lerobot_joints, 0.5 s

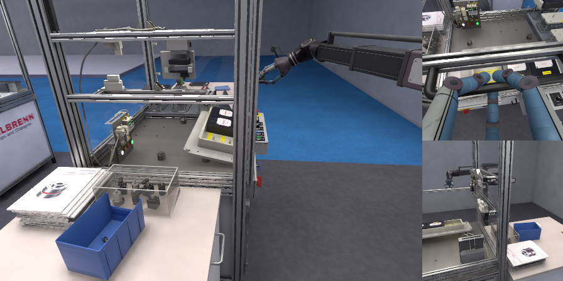R joints 70 179 182 53 -67 47, 531 -780 399, 82 -12 -56, -40 -82 -41, 8, tips 0 -13 146, 12 2 145, -9 6 144. Torso joints 856. Camera 609 503 669, 12 -90 -43, -99 -12 -3
{"j1.pos": 69.7, "j2.pos": 179.0, "j3.pos": 182.4, "j4.pos": 52.5, "j5.pos": -66.5, "j6.pos": 46.7, "grip.pos": 5, "thumb_x.pos": 0.0, "thumb_y.pos": -13.0, "thumb_z.pos": 145.8, "index_x.pos": 11.7, "index_y.pos": 1.6, "index_z.pos": 144.9, "middle_x.pos": -9.2, "middle_y.pos": 5.7, "middle_z.pos": 144.0, "t1.pos": 855.7}

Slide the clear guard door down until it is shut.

{"j1.pos": 69.6, "j2.pos": 179.1, "j3.pos": 182.5, "j4.pos": 51.3, "j5.pos": -66.8, "j6.pos": 47.2, "grip.pos": 0, "thumb_x.pos": 0.0, "thumb_y.pos": -10.9, "thumb_z.pos": 144.8, "index_x.pos": 7.4, "index_y.pos": 4.3, "index_z.pos": 143.7, "middle_x.pos": -9.6, "middle_y.pos": 5.2, "middle_z.pos": 144.1, "t1.pos": 801.8}
